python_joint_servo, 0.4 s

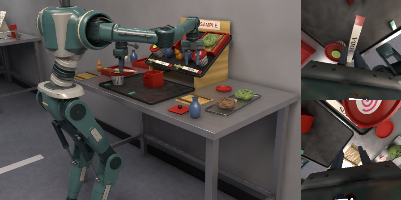R joints 78 53 -72 77 -98 96 -28, 532 -371 168, 0 1 -100, 77 -64 -1, 45. L joints 78 13 -91 110 80 -93 43, 329 -12 112, -2 5 -100, -81 -58 -1, 19. Torso joints 427. Base. Camera -827 -1615 606, 61 72 -33, 75 -66 -3
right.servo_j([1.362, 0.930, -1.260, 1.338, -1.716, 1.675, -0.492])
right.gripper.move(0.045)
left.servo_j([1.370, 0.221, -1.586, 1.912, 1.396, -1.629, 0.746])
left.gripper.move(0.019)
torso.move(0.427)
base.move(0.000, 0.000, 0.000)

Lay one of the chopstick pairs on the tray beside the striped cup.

right.servo_j([1.363, 0.929, -1.261, 1.340, -1.719, 1.675, -0.488])
left.servo_j([1.326, 0.147, -1.727, 1.986, 1.296, -1.567, 0.376])
left.gripper.move(0.013)
